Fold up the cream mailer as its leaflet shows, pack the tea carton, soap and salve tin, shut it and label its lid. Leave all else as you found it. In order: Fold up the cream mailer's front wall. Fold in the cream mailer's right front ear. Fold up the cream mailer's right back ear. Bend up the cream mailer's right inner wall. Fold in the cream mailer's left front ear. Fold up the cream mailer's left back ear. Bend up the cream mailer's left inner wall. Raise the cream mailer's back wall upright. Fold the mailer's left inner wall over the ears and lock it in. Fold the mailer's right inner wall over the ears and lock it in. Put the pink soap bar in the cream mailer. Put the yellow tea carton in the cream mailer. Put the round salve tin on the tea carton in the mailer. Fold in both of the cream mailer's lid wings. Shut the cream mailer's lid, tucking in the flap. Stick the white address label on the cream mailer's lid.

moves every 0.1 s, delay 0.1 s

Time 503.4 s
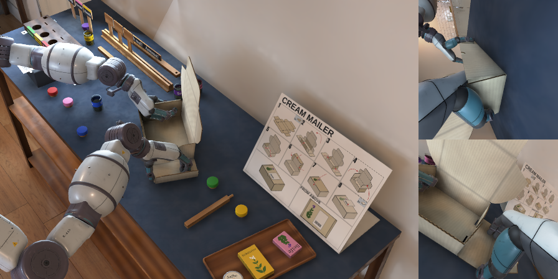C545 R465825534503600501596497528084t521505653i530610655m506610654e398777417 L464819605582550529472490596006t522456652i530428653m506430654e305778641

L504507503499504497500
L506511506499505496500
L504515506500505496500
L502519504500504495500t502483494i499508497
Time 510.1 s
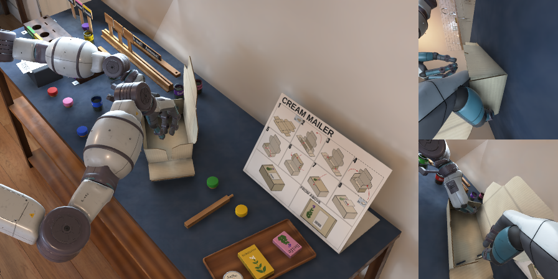C545 R463798554510599491556502583005t522545654i529567655m506574655e413760428 L465818606583553519482492598004t521455653i529430653m506431654e308774643

R500501505499496500500t500505500m500494500 L500503499
R501501515498489500500m500495500 L499505499500500498500
R501500524498483499500i500499499m500498500 L499506499
R501499528497481499500t500507498i500494498m500498499
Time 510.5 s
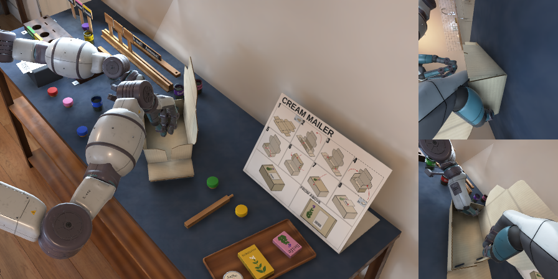C545 R463798558512599490547503588000t522549654i530566655m506567655e414759431 L465818606583552519482493598004t521455653i529430653m506431654e307774643

R501497528497480499500t501512495i500491496m500497498 Lt504486495
R501495529497480499500t500507498i500495498m500498499
R501496528497481499500t500502499i500497499m500501500
R500496529497481499500i500497499m500501501
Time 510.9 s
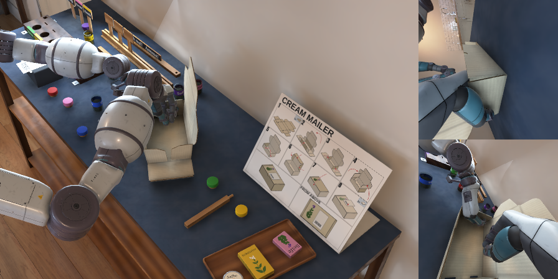C545 R464796569516598490521507597000t521551653i530565655m506564653e418756441 L466819606583552519482493598004t521455653i529430653m506431654e308774643

R501497530497482499500i500497499
R502498531497485499500
R502502533498489499500e504490535
R502504535499493499500
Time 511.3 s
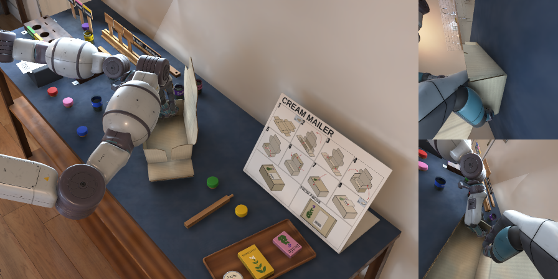C545 R464795581520597489498511599000t521550653i530565655m506565654e420752454 L466819606583552519482493598004t521455652i529430653m506431654e308774643

R503506537500496500500
R503507538
R503508537
R503510533500500499500
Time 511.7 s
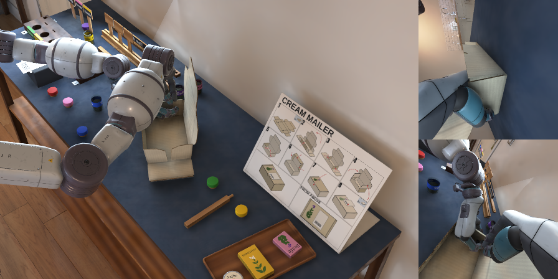C545 R465797596521597490493512599000t521550653i530565655m506565654e419749470 L466819606583552519482493598004t521455652i529430653m506431654e308775643

R502512526
R502513520
R502511513
Rt500502499
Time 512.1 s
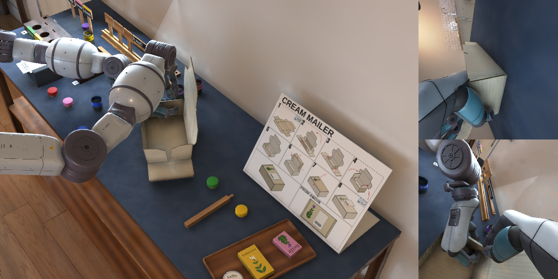C545 R466802607521597490493512599000t521550653i530565655m506565654e417749482 L466819606583552519482493598004t521455652i529430653m506431654e308774643

hold
hold
hold
R502506500499502504500
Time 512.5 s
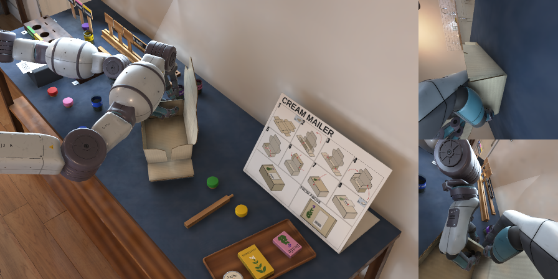C545 R466802607522597490493512599000t521550653i530565655m506565654e416750484 L466819606583552519482493598004t521455652i529430653m506431654e308774643

R504512500499503507500
R504514500499502506500 Lm500508496
R502513500
R501512499i500494499 L499505500
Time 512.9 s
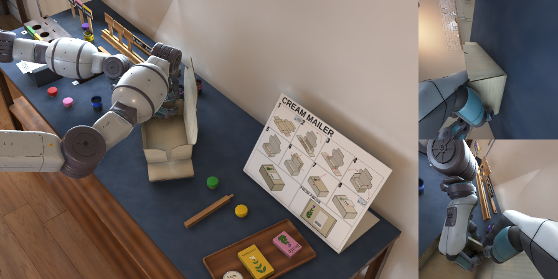C545 R467806607515598489495512599000t521550653i530565655m506565654e415750487 L465819606583553519482493598004t521455652i529430653m505431654e308774643

R501514499
R501516498 L499505500
R501518498i500498499
R501520497
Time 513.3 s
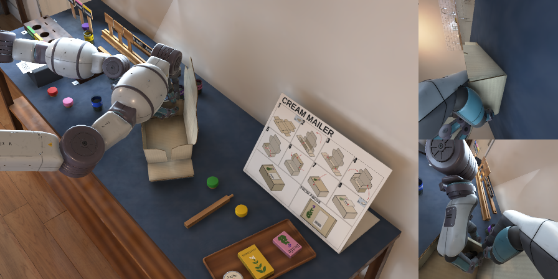C545 R467806608515598489495511599000t520547653i530560654m506563653e415750488 L465819606583552519482493598004t521456653i529430653m505431654e308775643

R501521496i500501500
hold
Rt501506498
Ri501503501
Rt501506498
Ri501504501
hold
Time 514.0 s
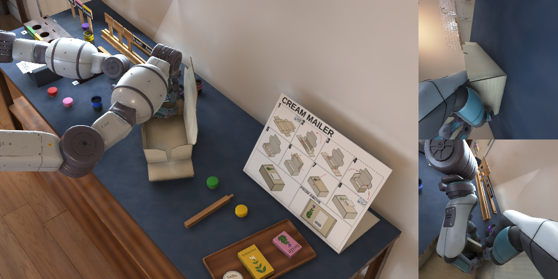C545 R467807608515598490495511599000t519545653i530557653m506561652e414751488 L465819606583553519482493598004t521456653i529430653m505431654e308775643

Rt501505498
R501522494 Lt505486496
R502523493i501505501
R502525493
R502526493t500505499i502505501
R502528493i502506501 Lt505484495i500505498m501509496
R502529493
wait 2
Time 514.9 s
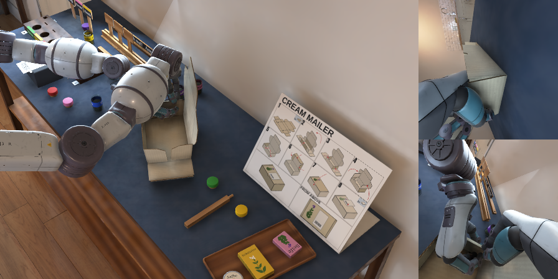C545 R467807609515598490495510599000t519544653i530556653m506561651e414751488 L465819606583552519482492598004t521456653i530430653m505432654e308775643

hold
R501515492t500505499e502501493 Lt506477492i500509497m501511495
R501501491i502507502 Lt505481493i500508497m501509495
R501488490t500504498 L500504501500501499500t502494498i500502499m500503498
R500478492t501507497i501500499m500501500 L500502500499502499500t500501500i500499500m499500500
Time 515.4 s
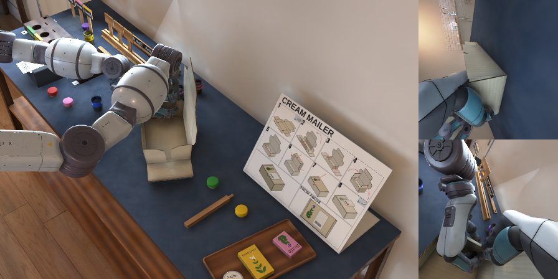C545 R467806607514598489495512599000t519546653i531560654m506563653e415750487 L465819605583552519482493598003t521455653i530431653m506432654e308775643

R501479494t502511496i500499498m500497499 L499501499499502500500t500501500m500499500
Rt501505499i500505500m500499500 L500500498t500501500i500499500m500499500
Rt500499500i500506500m500501500 L500501499500501500500i500499500m500499500
Rt500497501 Lt500502500i500497500m500497500
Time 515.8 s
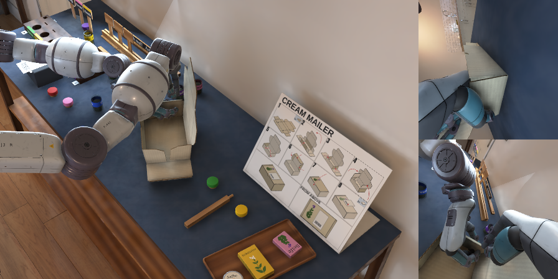C545 R467799605515598488495512599000t519551651i532563654m506564654e417748484 L465818605583553517484493598009t521459653i530429653m505430654e308774643

Rm500501500 Lt500506500i500492500m500490500
R499502500t502509497i499494498m500498499 Lt500509500i500487501m501488500
Rt503517494i498488496m500495498 Li500487501m501492500
Rt501494502i499502501m500499501 Lt500502500i500490501
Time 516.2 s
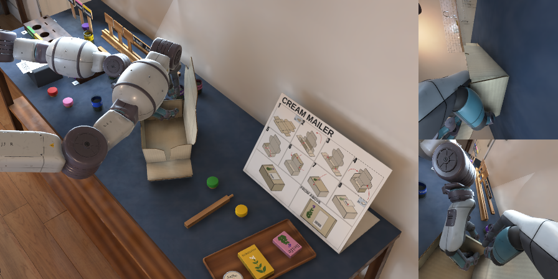C545 R467800605515598488495513599000t519551651i532565654m506565653e417747484 L465818605583553517484493599024t521465653i530419654m505421654e308774643

Rt500494502
Rt500495502
Rt500499501 Li500501500
Rt501501501i500499500 Li500502500
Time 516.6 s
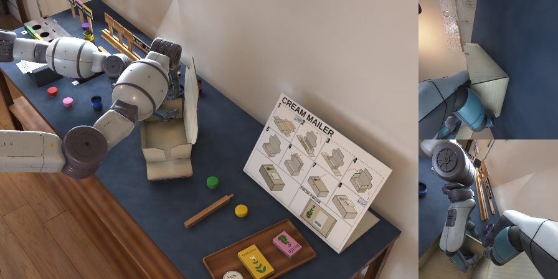C545 R467800605515598488495513599000t520547653i531567655m506564654e417748484 L465818605583553517484493599032t521467653i530410655m506418654e308774643

Rt501502500 L499503499i500504500
R499503499 Li500504500
Rt502511496i499492497m500496498 L499503499t500496499i500503499m500501500
Rt503520492i499486494m501493497 Lt501491498i500504499m500502499
Rt504524489i498484492m501492495 Lt501493498i500503499
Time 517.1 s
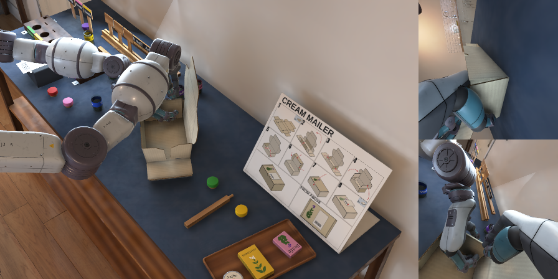C545 R467800605515598488495513599000t521551652i531564654m506562654e417748484 L465819605583553517484493599029t521465653i530413654m506418654e308774643

Rt503516493i499489495m500495497 Lt501495499
Rt502508497i499494498m500498499
R500502500t501500500i500499500m500501501 Lt500497500
R500509502500498500500t500496500i500502500m500502501
R500517505499496500500t500497500i500501500 Li500503499
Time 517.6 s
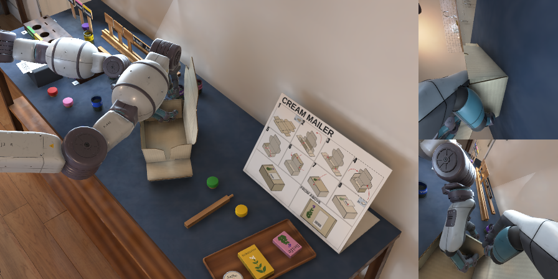C545 R467800605515598488495513599000t520552651i531564654m506562653e417748484 L465819605583553517484493599026t521463652i530413654m506420653e308775643

R500520504499496500500 L501501500501499499500t501493498i500505499m500502500
R500515502t501501500i500499500 L502500500501498499500
R501509499t502511497i499492497m500497498 L502500500502498498500i500505499
Rt502517494i499492496m500495497 L503499499502498498500i500505499m500501500
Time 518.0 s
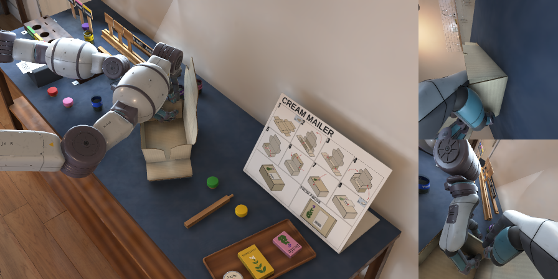C545 R467806606515598488491514599000t520549651i531563653m506563654e415750487 L465819605583552519483492598023t522461652i530414654m506421653e308775643

Rt501509497i500497499m500498499 L502500500502498499500t500493499m500501500
Rt501500500i500502501m500501501 L502501501t499491498i500507499m500502500
Rt501497500i500504501 L502502502t499489497i500508499m500502499
Rt501498500i500504501 L502502502t499487496i500510498m500503499
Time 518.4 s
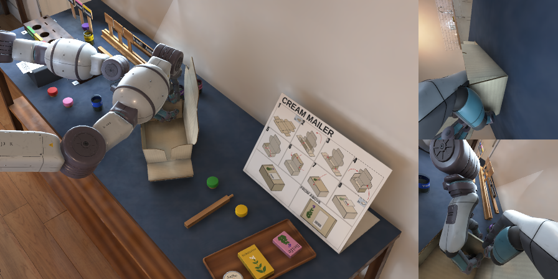C545 R467806606515598488491513599000t519550651i531562653m506562653e415750487 L466818605583551522481490598020t523460652i530415654m506422653e307775643

L502502502500500499500t500485496i500510498m500503499
Ri501504502 L502502503t500484495i500511497m500504499
hold
L502502502t500483494i499513496m500506498
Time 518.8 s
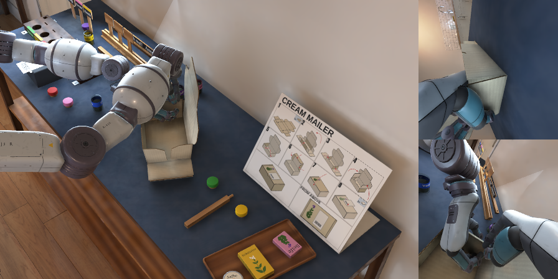C545 R467806606516598488491513599000t519548651i530562653m506563654e415750487 L466819605583551522480491598017t522458652i530417654m506424653e307775643

Rt501507498i500499499m500499499 Li499513497
Rt502516495i500494497m501496498
Rt502512496i500496498
Rt501503499i500501501m500499500
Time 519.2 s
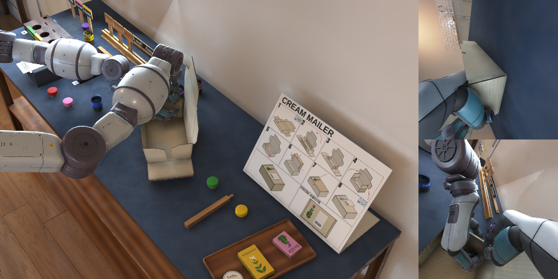C545 R467807606515598488491513599000t519550651i531561652m506562653e415750487 L466819606583551522480491598016t522458652i530418654m506424653e308775643

Rt501497501i500504502m500501501 Lt501485495i500510497m500504498
R500498501i500504502 L501501500500500499500t500494498i500504499m500502499
R500494501 L500501499t500501500i500499500m500499500
R500494503 L501501499500500500500
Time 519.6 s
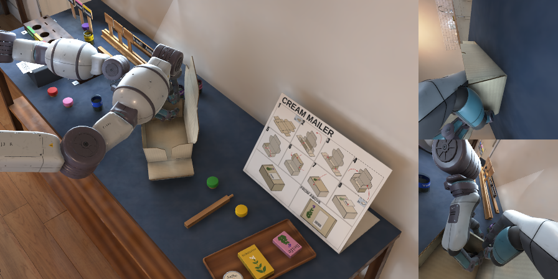C545 R467807606515598488491514599000t519548651i531562653m506563654e415750487 L466819606583551522480491598017t522458652i530418654m506425653e308775643

R499497504t501507498i500497499m500498499 L502500499m500499500
R499503503t502516495i499490496m500496498 Lt500499500i500500499m500499500
R500506501t503520492i499487494m500494496 L503500500t500502501i500499500m500498501
R500508500t502513495i499492496m500496497 Lt500496500i500503500m500500501
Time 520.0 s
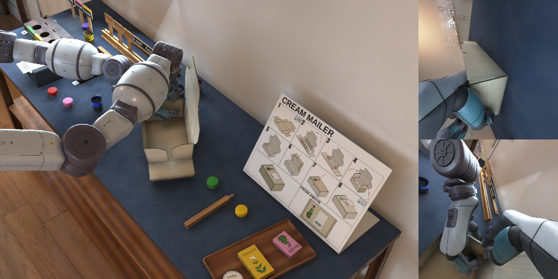C545 R467805607515598488491513599000t520551651i531563654m506562654e415749488 L466819605583551522480491598021t522461652i530416654m506423653e308775643

R500511499t501505499i499497499m500499500 Lt500492498i500506499m500502500
R500511499t500497501i499503501m500502501 L501501502i500506499
Rt500497501i500504502 L501501502500500499500t500492498i500505499m500503499
Rt500498500i500505502 L501502502t501491497i500506499
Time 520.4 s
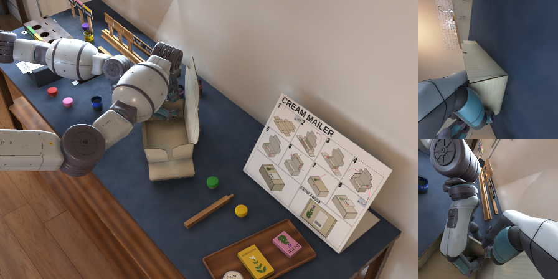C545 R467806607515598489491513599000t520550651i531561653m506562654e415750488 L467818606583551522480491598018t522459652i530418654m506423654e309775642

Rt501499500 Lt501489497i500507499m500503499
Lt501488496
Lt501486496i500508498m500503499
Lt502484495i500509498m500504499
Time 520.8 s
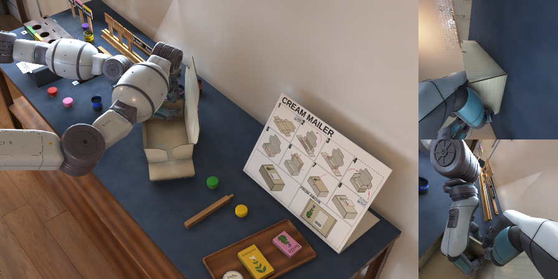C545 R466806608515598489491513599000t519547652i531561653m506563654e415750488 L467818606583551522480491597014t522457652i530420654m506425653e308775642

Lt502482494i500510497m501504498
L501501500
Lt502481494i499511497m500506498
hold
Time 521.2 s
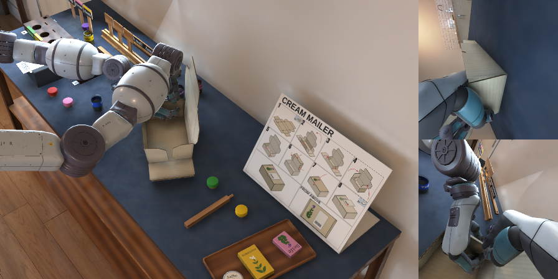C545 R467806607515598488491513599000t519547652i530560652m506563654e415750488 L467819606583551522479491597012t522456652i530421654m506426653e308775642

hold
R501509500
R501511500 Lt503478492i500512496m501506498
R501512499i501507502 Lt503477491i500513496
R501513499 Lt503478492i500512496m501507497
Lt503476491i500513496m500508497
hold
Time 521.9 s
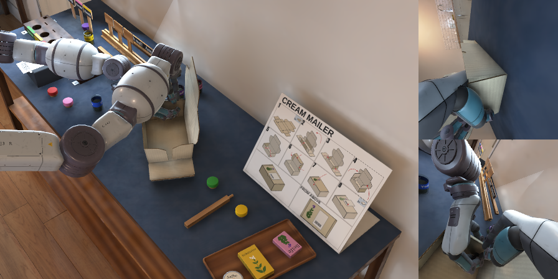C545 R467807607515598489491513599000t519547652i530559652m506562653e415750488 L467818606583551523479491597010t522456652i530423654m506427653e308775642

hold
R501511499
R501509499t501501499
R501507499
R501506499
R501505500
R501504500
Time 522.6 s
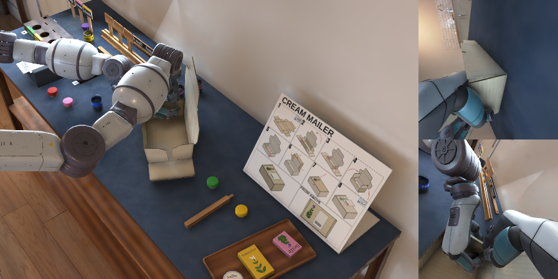C545 R467807607515598489491513599000t519547651i531560652m506563653e415750488 L467818606583551523479491597010t522456652i530423654m506427654e308775643

Ri501507503
R501503500e501497499
Rt501501500
Rt501503500i501504502m500499500
